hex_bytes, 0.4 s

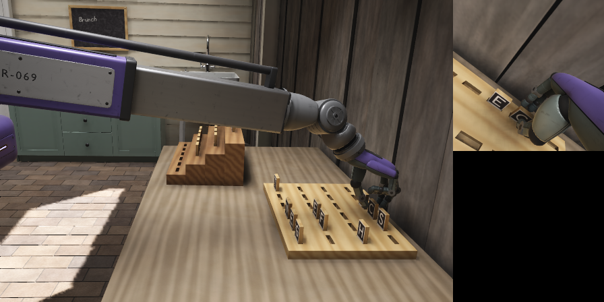R 329 329 741, 11 99 0, 99 -11 4, 21, tips 15 29 122, 24 65 123, 6 66 123, -9 31 78, -18 32 70. Base. Camera 382, 1 29 96, 100 -3 0

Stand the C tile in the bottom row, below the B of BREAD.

800800800800800800E5C80186D8017DC7CD7EA7DF7C4800800800800800800800800800800
